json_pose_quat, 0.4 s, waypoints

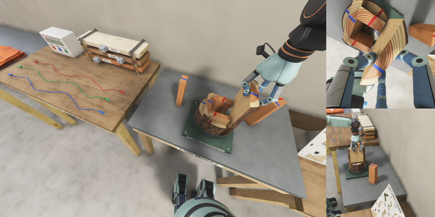R 388 -29 1099, 1 -1 -100, -17 -99 1, 40, tips 0 -18 149, 26 20 147, -27 19 147. Base. Camera 47 226 1417, 54 12 -83, 22 -97 0
{"arm": {"position": [0.388, -0.029, 1.099], "rotation": [0.003, 0.996, -0.085, 0.004], "gripper": 0.040, "thumb": [0.000, -0.018, 0.149], "index": [0.026, 0.020, 0.147], "middle": [-0.027, 0.019, 0.147]}, "base": [0.000, 0.000, 0.000]}

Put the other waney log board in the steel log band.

{"arm": {"position": [0.388, -0.028, 1.015], "rotation": [0.003, 0.996, -0.085, 0.005], "gripper": 0.025, "thumb": [0.000, 0.006, 0.136], "index": [0.021, 0.003, 0.143], "middle": [-0.022, 0.004, 0.143]}}
